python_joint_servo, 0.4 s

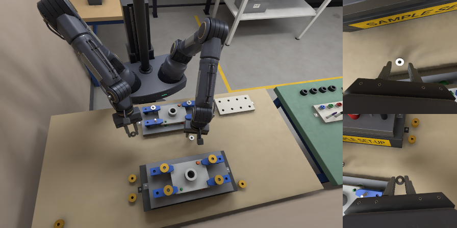R joints -21 11 -9 120 -37 36 33, 437 -180 118, 37 1 -93, 5 -100 1, 24. L joints -20 43 -8 89 -17 55 1, 509 101 40, 0 0 -100, -40 -91 0, 46. Torso joints 513. Base. Camera 769 -155 833, -45 21 -87, 34 94 6
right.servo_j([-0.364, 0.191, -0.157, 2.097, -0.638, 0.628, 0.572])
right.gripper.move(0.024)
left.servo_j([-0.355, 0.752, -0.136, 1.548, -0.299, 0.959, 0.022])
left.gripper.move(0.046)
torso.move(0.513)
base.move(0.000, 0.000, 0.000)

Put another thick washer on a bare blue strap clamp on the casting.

right.servo_j([-0.577, 0.221, -0.064, 2.128, -0.693, 0.717, 0.863])
right.gripper.move(0.001)
base.move(0.000, 0.000, 0.001)
